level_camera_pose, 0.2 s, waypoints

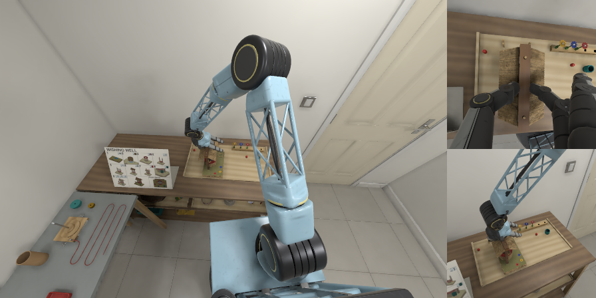R -116 766 669, 14 92 35, 99 -12 -9, 15, tips 0 -15 176, 30 107 171, 0 24 179, -30 104 173. Camera 997, 0 76 64, 100 0 0
R471691417514592535599488491015t500500500i500500500m500500500r500500500

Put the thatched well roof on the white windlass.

R471694417514593535599489490001t500523489m500461480r500504498
